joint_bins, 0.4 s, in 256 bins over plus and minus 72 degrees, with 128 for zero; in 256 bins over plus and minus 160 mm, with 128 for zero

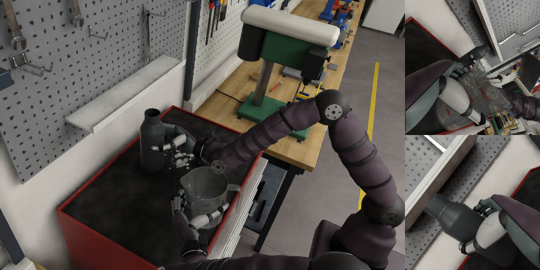R joints -14 42 -3 103 6 -52 68, 792 -66 141, 71 70 0, 70 -71 1, 70, tips 15 1 140, 20 85 141, 4 86 140, -13 87 136, -27 84 121. L joints 1 24 -14 116 96 66 -51, 533 52 143, -7 -100 3, -99 7 11, 108, tips 15 21 138, 20 -103 140, 3 -102 140, -13 -102 136, -28 -101 121. Torso joints 529. Camera 369 573 826, 28 -71 -65, -89 -45 12

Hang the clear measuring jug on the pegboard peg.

140 113 131 157 88 119 146 124 128 128 128 128 128 128 128 128 128 128 128 128 128 128 128 118 115 132 127 107 125 174 210 128 128 128 128 128 128 128 128 128 128 128 128 128 128 128 128
